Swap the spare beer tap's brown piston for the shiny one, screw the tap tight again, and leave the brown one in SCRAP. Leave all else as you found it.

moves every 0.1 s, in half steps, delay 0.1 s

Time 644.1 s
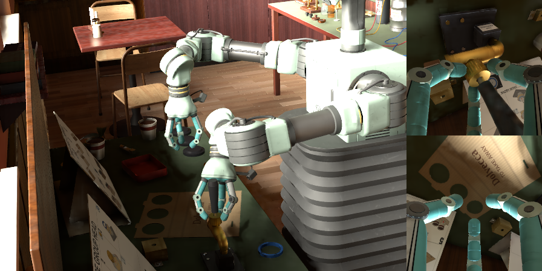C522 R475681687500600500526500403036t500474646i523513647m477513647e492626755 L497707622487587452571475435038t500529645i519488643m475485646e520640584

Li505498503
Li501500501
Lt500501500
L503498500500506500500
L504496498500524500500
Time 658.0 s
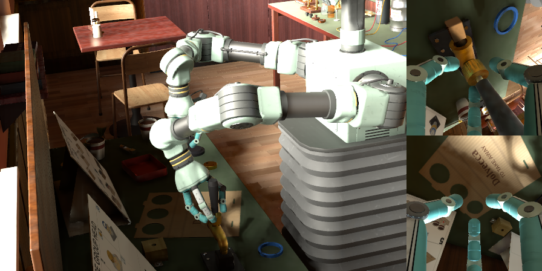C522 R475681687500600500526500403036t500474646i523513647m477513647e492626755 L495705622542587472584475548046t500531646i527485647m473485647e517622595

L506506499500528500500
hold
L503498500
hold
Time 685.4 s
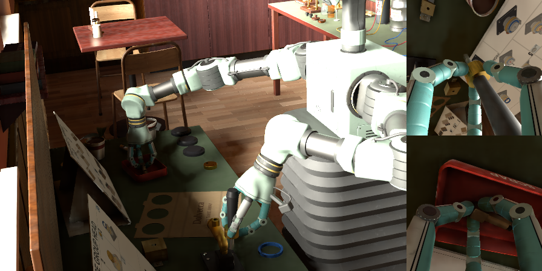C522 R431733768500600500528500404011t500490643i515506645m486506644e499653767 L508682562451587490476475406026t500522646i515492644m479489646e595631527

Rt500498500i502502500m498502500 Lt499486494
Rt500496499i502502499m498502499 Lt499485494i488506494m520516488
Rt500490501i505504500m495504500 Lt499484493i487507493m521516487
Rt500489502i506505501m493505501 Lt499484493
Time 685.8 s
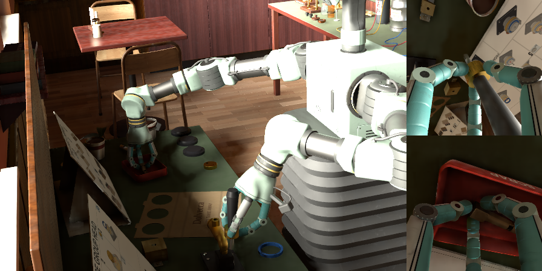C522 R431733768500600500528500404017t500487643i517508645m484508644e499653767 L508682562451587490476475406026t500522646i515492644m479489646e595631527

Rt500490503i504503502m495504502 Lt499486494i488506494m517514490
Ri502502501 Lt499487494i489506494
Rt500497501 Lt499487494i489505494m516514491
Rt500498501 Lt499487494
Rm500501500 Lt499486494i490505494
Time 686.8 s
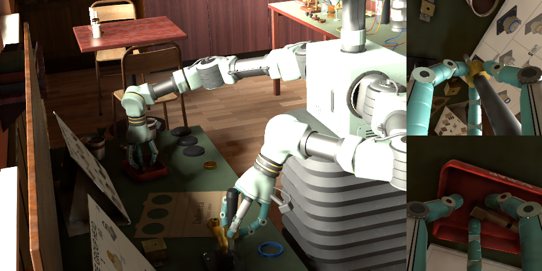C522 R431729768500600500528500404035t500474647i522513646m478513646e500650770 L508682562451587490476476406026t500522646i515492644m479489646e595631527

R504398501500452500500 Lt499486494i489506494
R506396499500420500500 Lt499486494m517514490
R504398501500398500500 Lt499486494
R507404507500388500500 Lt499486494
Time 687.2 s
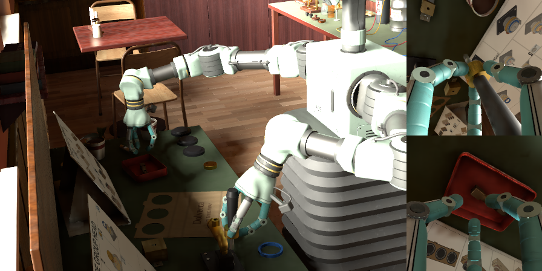C522 R431714768500600500550500413035t500474647i522513646m478513646e501642773 L509682562451587490476475406026t500522646i515492644m479489646e595631527

R513410519500384500500 Lt499486494
R525424537500382500500 Lt499486494i489505495
R534440556500382500500 Lt499486494
R543458570500382500500 Lt499486494
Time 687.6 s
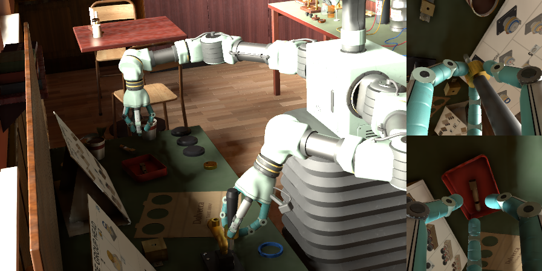C522 R433699770500600500594500465035t500474647i522513646m478513646e504633777 L508682562451587490476476406026t500522646i515492644m479489646e595631527

R546472577500382500500 Lt499487494i490505494m516514491
R548486581500380500500 Lt499488495i490505495m515513492
R548494581500380500500 Lt499488495
R548500581502382501500 Lt499487494m516514491
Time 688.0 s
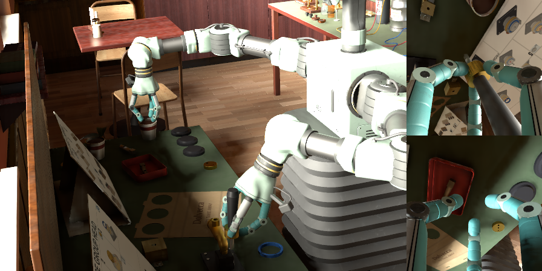C522 R440693783500600499593500536035t500474647i522513646m478513646e511629786 L509682562451587490476475406026t500522646i515492644m479489646e595631527

R548502578502382501500 Lt499487494i491504495
R549504579502382501500 Lt499487494m515513491
R549504579500382500500 Lt499488494
R548504581500382500500 Lt499488495m516514491
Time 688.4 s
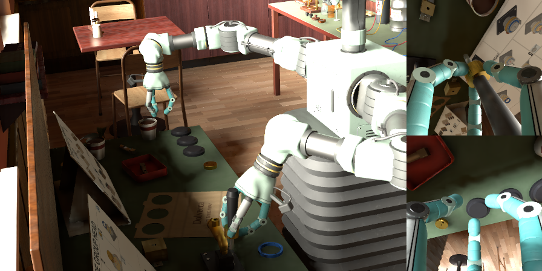C522 R450694799499600500538500592035t500474647i522513646m478513646e522629795 L508682562451587490476475406026t500522646i515492644m479489646e595631527

R548506581500382500500 Lt499487495i490505495m517515490
R543504570500394500500 Lt499486494i489506494m519515489
R535502554500416500500 Lt499486494
R521500532502446501500 Lt499487494m516513491
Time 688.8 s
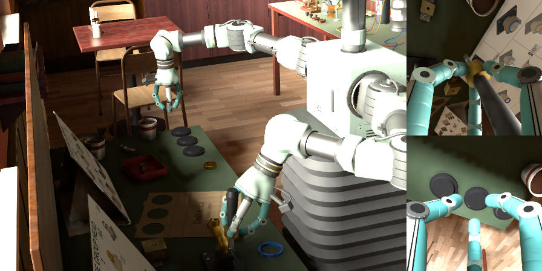C522 R458695813500600499472501596035t500474647i522513646m478513646e527630800 L508682562451587490476475406026t500522646i515492644m479489646e595631527

R511498515 Lt499488495i490505495
Lt499488495m515513492
R503496500501498498500 Lt499487494i491504495m515513491
Lt499487494
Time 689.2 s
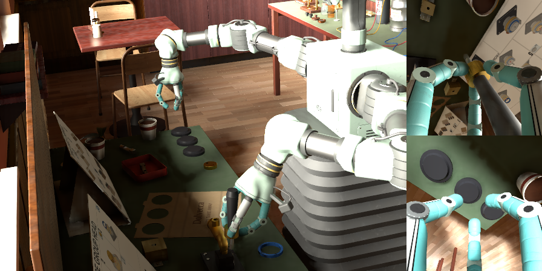C522 R459696816499600500456500590035t500474647i522513646m478513646e528631800 L508682562451587490476475406026t500522646i515492644m479489646e595631527

Lt499487494
Lt499487494m516513491
Lt499487494i490505495m517514490 B499496505
B498486518
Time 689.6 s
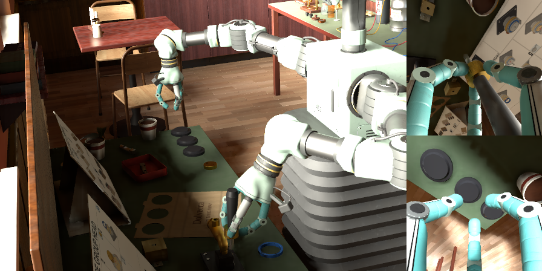C522 R459696816500600500455500589035t500474647i522513646m478513646e528630800 L508682562451587490476475406026t500522646i515492644m479489646e595631527

B496471536
B495457553
B494448563
B494445567
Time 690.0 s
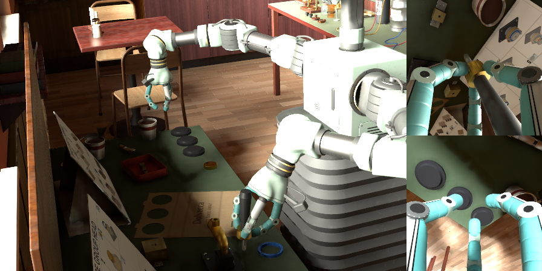C522 R447694812500600500448499585035t500474647i522513646m478513646e516630803 L517683563452587486484476404026t500522646i515492644m479489646e606631537

B494449562
B496459550
B497474532
B499490514
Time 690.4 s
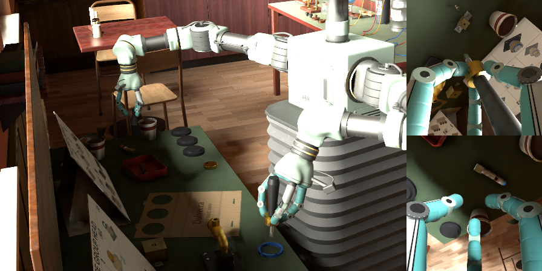C522 R421697806500600499434501575035t500474647i522513646m478513646e491630806 L533681573455587477500475403026t500522646i515492644m479489646e625631560

hold
hold
hold
hold
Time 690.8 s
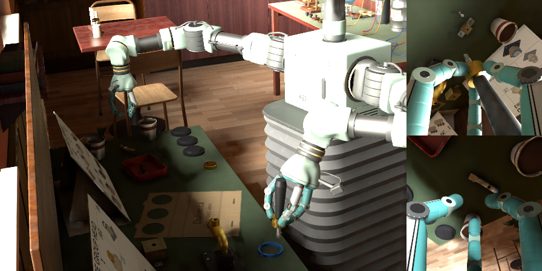C522 R418695802500600500432500573035t500474647i522513646m478513646e488630807 L536683571456587477503476403026t500522646i515492644m479489646e629631563

hold
hold
hold
hold
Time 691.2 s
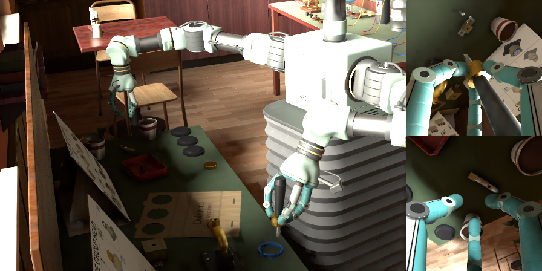C522 R418696803500600500432500574035t500474647i522513646m478513646e488630806 L535682573456587477503475403026t500522646i515492644m479489646e628631563

hold
hold
hold
hold
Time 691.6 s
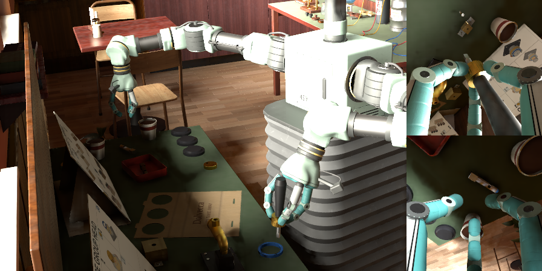C522 R418695803500600500432500573035t500474647i522513646m478513646e488630806 L535682573456587477503476403026t500522646i515492644m479489646e628631563

R504524501
R507554497500502500500
R510596497500504500500
R511620495500506500500
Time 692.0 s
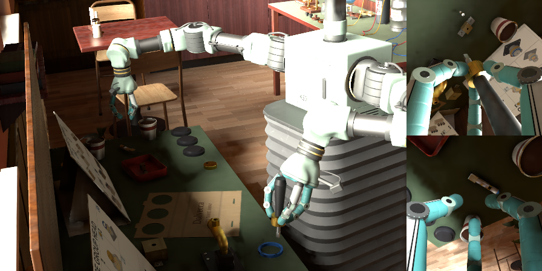C522 R418700803500600500432500574035t500474647i522513646m478513646e488632806 L535682573456587477503475403026t500522646i515492644m479489646e628631563

R511628495
R510620497500504503500
R507594497
R506570499
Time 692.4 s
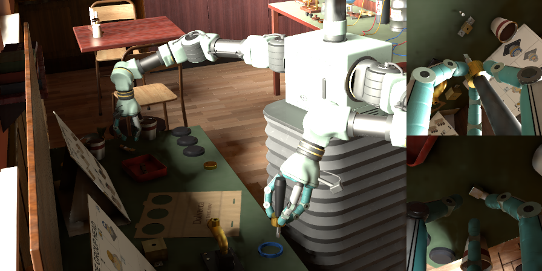C522 R419724802500600500435500576035t500474647i522513646m478513646e486642803 L535682573456587477503475403026t500522646i515492644m479489646e628631563

R503542500
R503524500500500500500
hold
hold
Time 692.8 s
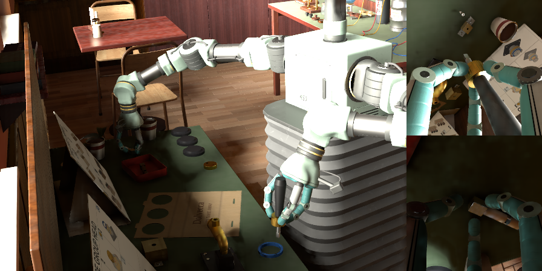C522 R420732802500600500435500576035t500474647i522513646m478513646e484645801 L535682573456587477503475403026t500522646i515492644m479489646e628631563

hold
R503498500t500504500i497498500m503498500
R501498498500498500500t500505500i496498500
Rt500505500m504498500
Rt500505500i496498500m504498500
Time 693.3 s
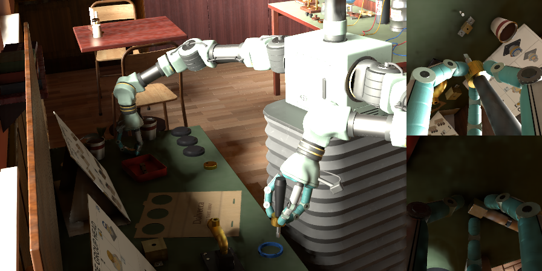C522 R419733802500600500435500576030t500477647i520511646m480512646e484645801 L535682573456587477503475403026t500522646i515492644m479489646e628631563

Rt500505500i496498500m504498500
Rt500505500i496498500m504497500
Rt500505500i496498500m504497500
Rt500505500i500500501m500499500
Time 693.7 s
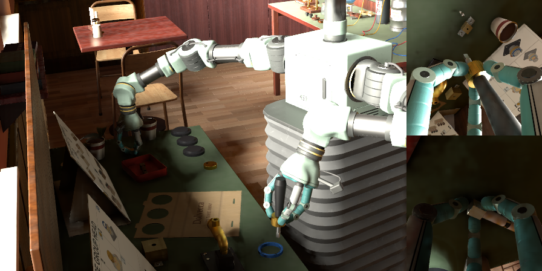C522 R419733802500600500434500575019t500484647i516509647m484509647e484645801 L535682573456587477503475403026t500522646i515492644m479489646e628631563

Rt500505500i500501500m499500500
Rt500504498i493496497m507497497
R503490500t500510494i482490490m518490491
R503480500t500516489i474485482m526486483
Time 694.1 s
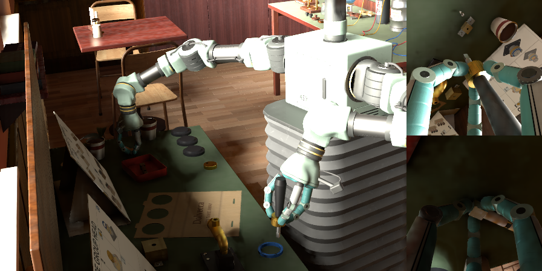C522 R419733802500600500434500575014t500489646i515508647m485508646e484645801 L535682573456587477503475403026t500522646i515492644m479489646e628631563

R503456500t500518489i473486481m526486482
R503430500499504502500t500517490m526488483
R503394500499522502500t500515491
R504368498502546501500 L504496501500502500500
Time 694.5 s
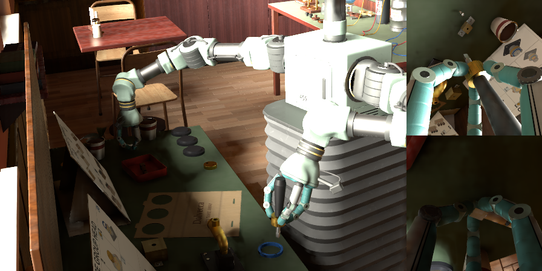C522 R419725802500600500435500576010t500491644i514507646m486507646e486640804 L535682573456587477503475403026t500522646i515492644m479489646e628631563

R510352485502566501500 L504496501500514500500
R519356467502576501500 L506496499500530500500
R536380432502580501500 L507498497500550500500
R551412401503582500500 L510498497500566500500
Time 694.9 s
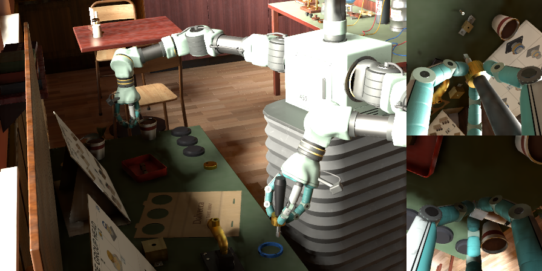C522 R420704800499600501463499593010t500491644i514507646m486507646e490634809 L535682573455587480496475403026t500522646i515492644m479489646e629631563

R565450374503582500500 L511498495500576503500t499487494m516513491
R569476365501582498500i473488482e495492494 L511498495500580503500
R571492359501582498500m527489483e486488482 L510498497500582503500
R570498361501582498500 L508496499500582500500
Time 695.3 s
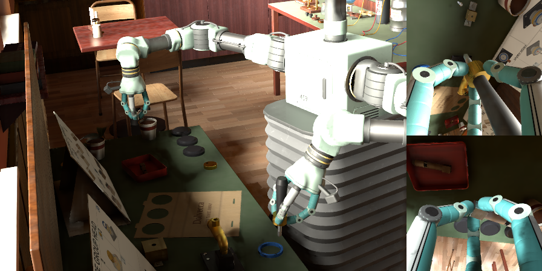C522 R430692780499600502512498599010t500491644i514507646m486507646e493631811 L536682573450587501456476414026t500522646i515492644m479489646e636633565

R570500361501584498500 L507498500500582500500
R571500362501584498500 L504496501499580502500t499487494i490506495m517513490
R571498362500584497500 L507496500499580502500
R571498362500582497500 L507496500499580502500e446490489
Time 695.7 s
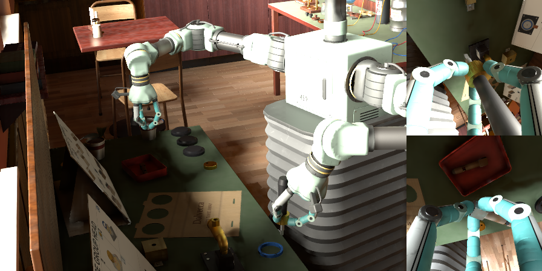C522 R443692752502600503563496577010t500491644i514507646m486507646e486630804 L538682573458586527417475450026t500522646i516492644m480489646e632633564

R570498361498582499500t500514492i472488481m527489482 L507496500499582502500
R570498361500582500500 L504496501499582502500
R570500363500584497500 L503498502497582500500
R570498363500584497500 L503498502498582499500
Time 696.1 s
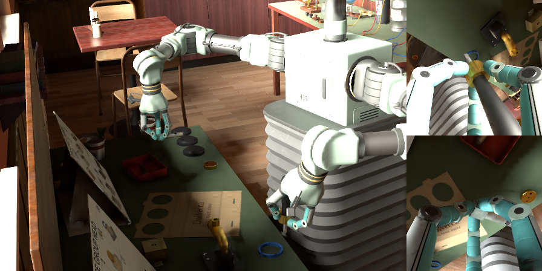C522 R453693730503600502590496544010t500491644i514507646m486507646e479630794 L539682574473586543404475489026t500522646i516492644m480489646e624631562

R570498363500584497500 L505496503500582500500
R570498363498582499500t501513493i472489481m528490482 L505496503500580500500
R570498363498582499500 L504496505499580502500e416472504
R570498363498582499500 L504496505499580502500
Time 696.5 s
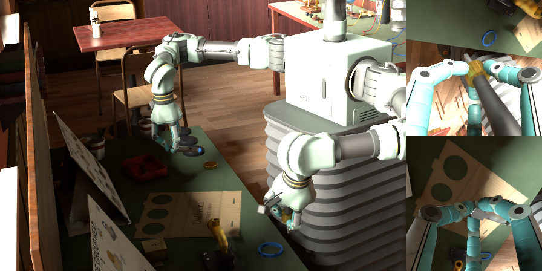C522 R465693705505600500600495495010t500491644i514507646m486507646e470633775 L540682574496586550410475536026t500522646i516492644m480489646e611628562

R570498363497584498500 L504496505499582502500
R569498365497584498500 L504496505500582500500
R569500365497582498500 L504496508500582500500t499487495i490504495m516514491
R567498368497580498500t501512493i471489480m528490481 L504496508500578500500t499487495
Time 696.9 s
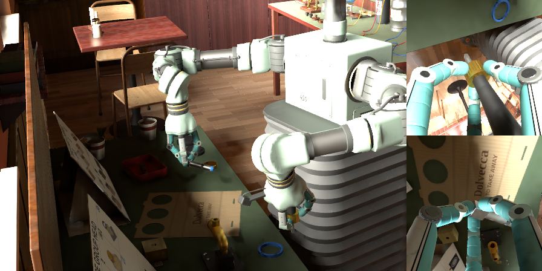C522 R477693680505600497585494448010t500491644i514507646m486507646e466639752 L541682574520587546438475575026t500522646i516492644m480489646e598623563

R556498393498566499500 L504496508500564500500t499487494m515514491
R542498424498548499500 L504496505500546500500t499488495m514513492
R522498462497526500500 L504496505500526500500t499489495i491504495m513513492
R509498487
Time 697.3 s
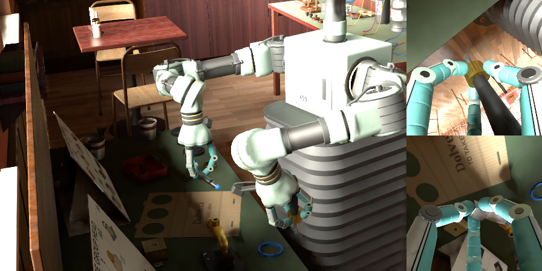C522 R488693659504600495555493416010t500491644i514507646m486507646e467644729 L542682574538586534475475593026t500522646i516492644m480489646e589618566

hold
Lt499487494m516514491
Rt501511494m529490481
Lt499486494i490505495m517514490
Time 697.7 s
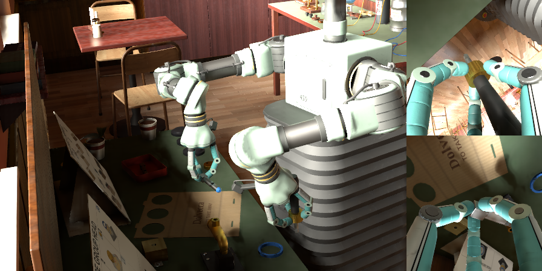C522 R488693658503600493552493415010t500491644i514507646m486507646e467644729 L542682574538587532478475594026t500522646i515492644m479489646e589617566

hold
R499496504
R498496506 Lt499486494m516514491
hold
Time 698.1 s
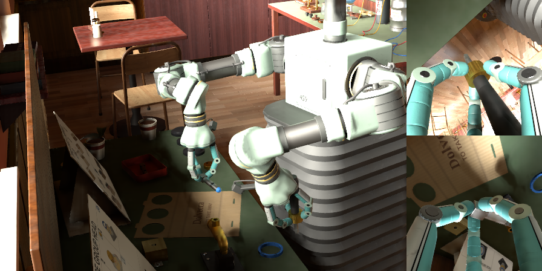C522 R488693658504600493552493415010t500491644i514507646m486507646e467644729 L542682574538586532478475594026t500522646i515492644m479489646e589618566

R499498504
Lt499487494m516513491
Rt501510495i471490480m530490480
hold
Lt499486494m517514490 B501503496
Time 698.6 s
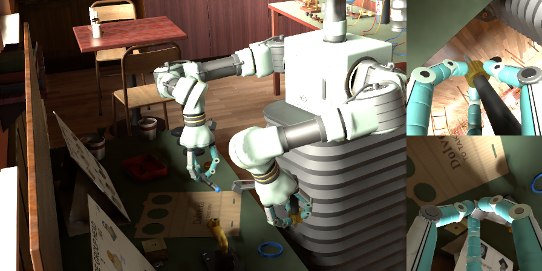C522 R488694658504600493552493415011t500491645i514507646m486507646e467644729 L542682574538586532478475594026t500522646i515492644m479489646e589618566

B502512484
B506527465
Lt499486494m516514491 B509541448
Lt499486494 B512550437
